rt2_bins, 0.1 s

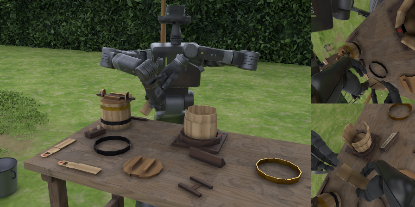R 447 -183 229, -74 -28 -61, 21 77 -61, 38, tips 15 20 125, 23 73 125, 7 73 126, -10 43 56, -22 41 51. L 374 -123 276, 56 -62 -55, 80 23 56, 21, tips 14 -28 125, 24 -65 125, 7 -65 125, -10 -40 66, -21 -39 59. Base. Camera 1738 -306 638, -95 10 -31, 11 99 0

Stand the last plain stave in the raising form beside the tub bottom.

0 128 128 128 128 128 128 193 128 128 128 128 128 128 128 128 128 128 128 128 128 128 128 129 127 127 128 128 128 199 128 128 128 128 128 128 128 128 128 128 128 128 128 128 128 128 128 128
